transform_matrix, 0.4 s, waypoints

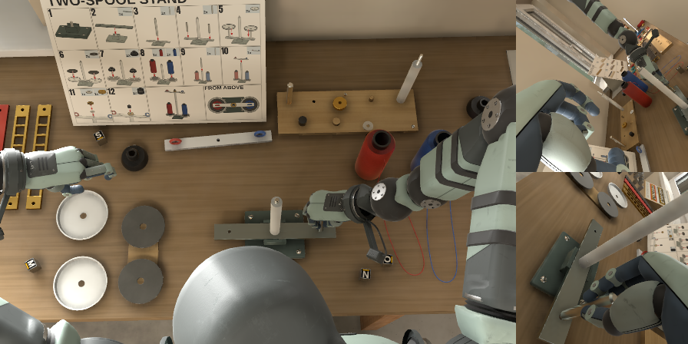R 369 -86 860, 0 0 -100, 26 96 0, 3, tips 12 31 104, 20 44 105, 5 47 106, -8 36 47. L 383 278 1073, 9 -41 -91, -19 89 -42, 28, tips 13 -11 90, 13 -67 91, 5 -36 62, -8 -34 55. Base. Camera 77 30 1935, 35 0 -94, -3 -100 -1
right matrix: -0.964 0.264 0.001 0.369 0.264 0.964 -0.001 -0.086 -0.001 -0.001 -1.000 0.860; gripper: 0.003; thumb: 0.012 0.031 0.104; index: 0.020 0.044 0.105; middle: 0.005 0.047 0.106; ring: -0.008 0.036 0.047
left matrix: -0.977 -0.192 0.088 0.383 -0.212 0.886 -0.413 0.278 0.001 -0.422 -0.907 1.073; gripper: 0.028; thumb: 0.013 -0.011 0.090; index: 0.013 -0.067 0.091; middle: 0.005 -0.036 0.062; ring: -0.008 -0.034 0.055
base: 0.000 0.000 0.000

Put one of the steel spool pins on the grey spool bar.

right matrix: -0.964 0.265 0.001 0.369 0.265 0.964 -0.001 -0.086 -0.001 -0.001 -1.000 0.855; gripper: 0.000; thumb: 0.012 0.043 0.100; index: 0.019 0.042 0.105; middle: 0.004 0.037 0.101
left matrix: -0.977 -0.192 0.088 0.383 -0.212 0.886 -0.413 0.279 0.001 -0.422 -0.907 1.073; index: 0.013 -0.068 0.091; middle: 0.005 -0.037 0.062; ring: -0.008 -0.034 0.054
